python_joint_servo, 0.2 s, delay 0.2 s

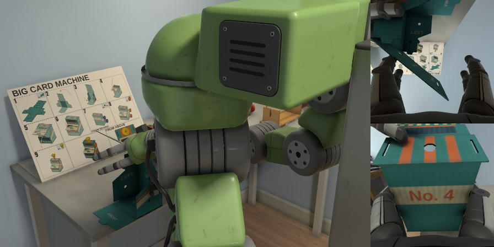R joints 12 14 48 8 131 -126 25, 557 -45 882, 0 100 1, 100 0 0, 112, tips 18 -66 148, 18 62 149, -18 62 149, -18 -65 148. L joints -38 -38 72 92 -8 -88 -33, 527 17 989, 87 0 -50, 1 100 0, 126, tips 18 74 147, 18 -77 145, -18 -74 146, -18 74 146. Torso joints 636. Base. Camera -232 519 1426, 67 -64 -37, -70 -72 -3
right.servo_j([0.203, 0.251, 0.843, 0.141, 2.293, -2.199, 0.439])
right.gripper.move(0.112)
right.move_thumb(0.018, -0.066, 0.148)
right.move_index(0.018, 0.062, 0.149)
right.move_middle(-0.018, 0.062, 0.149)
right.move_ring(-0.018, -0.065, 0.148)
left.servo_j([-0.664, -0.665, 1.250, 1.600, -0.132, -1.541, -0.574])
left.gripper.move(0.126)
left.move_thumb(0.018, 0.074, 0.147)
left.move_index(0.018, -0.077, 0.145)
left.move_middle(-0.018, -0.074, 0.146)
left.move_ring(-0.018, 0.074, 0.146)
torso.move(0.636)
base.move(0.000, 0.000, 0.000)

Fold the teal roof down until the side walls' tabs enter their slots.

right.servo_j([0.204, 0.258, 0.835, 0.138, 2.299, -2.205, 0.440])
right.gripper.move(0.097)
right.move_thumb(0.018, -0.055, 0.151)
right.move_index(0.018, 0.042, 0.152)
right.move_middle(-0.018, 0.039, 0.152)
right.move_ring(-0.018, -0.040, 0.153)
left.servo_j([-0.665, -0.664, 1.249, 1.599, -0.134, -1.543, -0.573])
left.gripper.move(0.118)
left.move_index(0.018, -0.069, 0.149)
left.move_middle(-0.018, -0.075, 0.146)
